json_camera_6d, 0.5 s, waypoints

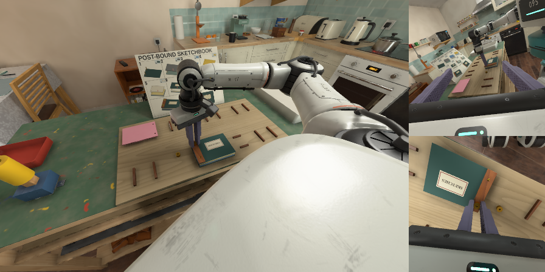R -39 24 532, 0 69 73, -81 43 -41, 16. L -399 111 181, 74 -43 51, 63 71 -31, 128. Base. Head -45 46. Camera 459, 0 -69 -72
{"right": {"position": [-0.039, 0.024, 0.532], "rotation": [0.591, 0.586, -0.554, -0.807, 0.427, -0.408], "gripper": 0.016}, "left": {"position": [-0.399, 0.111, 0.181], "rotation": [0.233, -0.552, -0.801, 0.631, 0.712, -0.307], "gripper": 0.128}, "base": [0.000, 0.000, 0.000], "head": [-0.779, 0.804]}

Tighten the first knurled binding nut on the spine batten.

{"right": {"position": [-0.039, 0.027, 0.535], "rotation": [0.248, 0.696, -0.674, -0.969, 0.178, -0.174], "gripper": 0.000}, "left": {"position": [-0.398, 0.112, 0.180], "rotation": [0.233, -0.553, -0.800, 0.633, 0.711, -0.307], "gripper": 0.128}, "base": [0.000, 0.000, 0.000], "head": [-0.776, 0.804]}
